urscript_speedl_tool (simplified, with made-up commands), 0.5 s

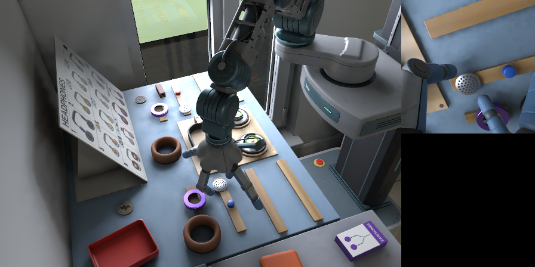R 10 747 580, 0 100 1, -69 1 -72, 52, tips 0 -36 158, 124 0 138, 0 35 157, -124 0 138. Camera 768, -4 70 71, 100 5 0

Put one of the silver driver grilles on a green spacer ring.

speedl(in_tool([-0.001, -0.001, 0.013, 0.00, 0.00, 0.00]), a=5)
rq_move(192)
set_thumb([0.000, 0.018, 0.000])
set_index([0.000, 0.000, 0.000])
set_middle([0.000, -0.016, 0.000])
set_ring([0.000, 0.000, 0.000])
